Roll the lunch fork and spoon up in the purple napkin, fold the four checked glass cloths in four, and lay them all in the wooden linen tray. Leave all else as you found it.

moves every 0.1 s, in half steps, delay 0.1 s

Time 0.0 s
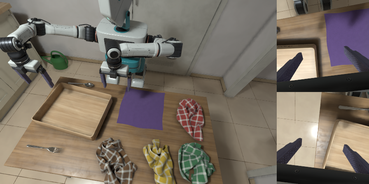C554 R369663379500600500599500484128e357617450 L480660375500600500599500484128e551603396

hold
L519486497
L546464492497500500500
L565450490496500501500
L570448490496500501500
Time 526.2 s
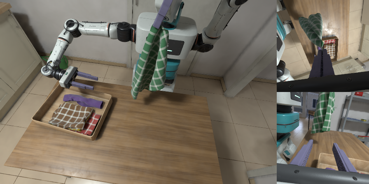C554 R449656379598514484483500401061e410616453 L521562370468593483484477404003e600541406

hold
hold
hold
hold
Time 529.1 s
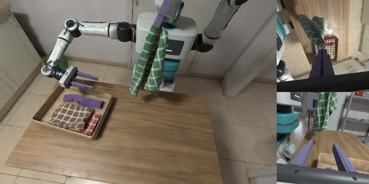C554 R449656379598514484483500401061e410616453 L521562370468593483484477404003e600541406

hold
hold
hold
hold
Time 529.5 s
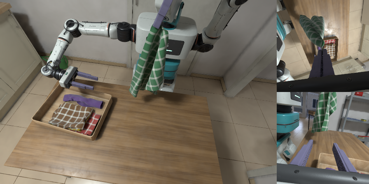C554 R449656379598514484483500401061e410616453 L521562370468593483484477404003e600541406

hold
hold
hold
hold
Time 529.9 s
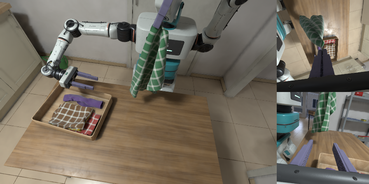C554 R449656379598514484483500401061e410616453 L521562370468593483484477404003e600541406

hold
hold
hold
hold
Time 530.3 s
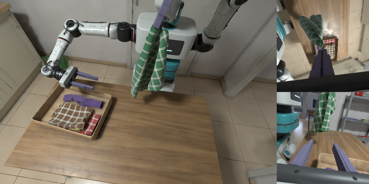C554 R449656379598514484483500401061e410616453 L521562370468593483484477404003e600541406

hold
hold
hold
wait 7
R523502502500508500500
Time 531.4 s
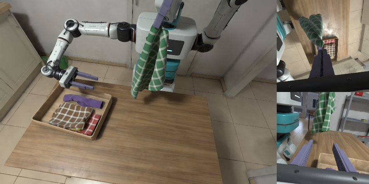C554 R449656379598514484483500401061e410616453 L521562370468593483484477404003e600541406

R544502505500516500500
R552498508500518500500e514504569
R551498507500518500500e517508567
R549498505500520500500
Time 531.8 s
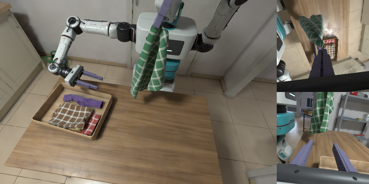C554 R459656380595514473473500404061e412617467 L521562370468593483484477404003e599542406

R551498504500520500503
R551500504500518500500
R549500503500518500500 L500500500
R548502498500518500500
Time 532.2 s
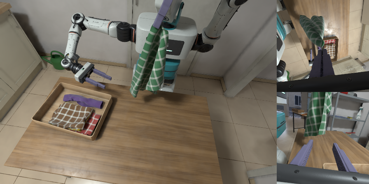C554 R470656381590514459459500409061e416617478 L521562370468593483484477404003e600542406

R549502495500518500500
R548502491500516500500
R548502488500514500500
R548504485500516500500
